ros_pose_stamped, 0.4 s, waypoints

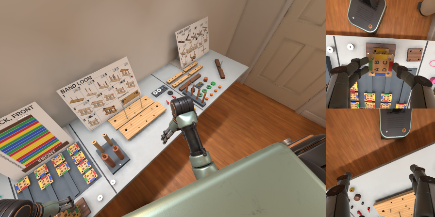R 393 -216 135, 0 0 -100, 0 100 0, 126, tips 0 -75 146, 12 74 147, -12 74 147. L 269 331 105, 0 0 -100, -38 92 0, 50, tips 0 34 146, 12 -33 147, -12 -33 146. Base. Camera 120 -27 787, 56 -23 -80, -38 -92 0
right_pose: {position: {x: 0.3930, y: -0.2161, z: 0.1348}, orientation: {x: 0.000, y: -1.000, z: 0.000, w: 0.001}}
right_gripper: {position: 0.1261}
right_thumb: {thumb_x: 0.0000, thumb_y: -0.0749, thumb_z: 0.1456}
right_index: {index_x: 0.0115, index_y: 0.0736, index_z: 0.1467}
right_middle: {middle_x: -0.0115, middle_y: 0.0736, middle_z: 0.1467}
left_pose: {position: {x: 0.2688, y: 0.3311, z: 0.1049}, orientation: {x: -0.194, y: 0.981, z: -0.001, w: 0.001}}
left_gripper: {position: 0.0504}
left_thumb: {thumb_x: 0.0000, thumb_y: 0.0342, thumb_z: 0.1455}
left_index: {index_x: 0.0115, index_y: -0.0334, index_z: 0.1466}
left_middle: {middle_x: -0.0115, middle_y: -0.0334, middle_z: 0.1463}
base: {forward: 0.0000, left: 0.0000, turn_left: 0.000}

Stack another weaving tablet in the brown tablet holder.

right_pose: {position: {x: 0.3931, y: -0.2159, z: 0.1348}, orientation: {x: 0.000, y: -1.000, z: 0.000, w: 0.001}}
left_pose: {position: {x: 0.2698, y: 0.3304, z: 0.0984}, orientation: {x: -0.194, y: 0.981, z: -0.002, w: 0.000}}
left_gripper: {position: 0.0354}
left_thumb: {thumb_x: 0.0000, thumb_y: 0.0287, thumb_z: 0.1449}
left_index: {index_x: 0.0115, index_y: -0.0297, index_z: 0.1460}
left_middle: {middle_x: -0.0115, middle_y: -0.0298, middle_z: 0.1457}
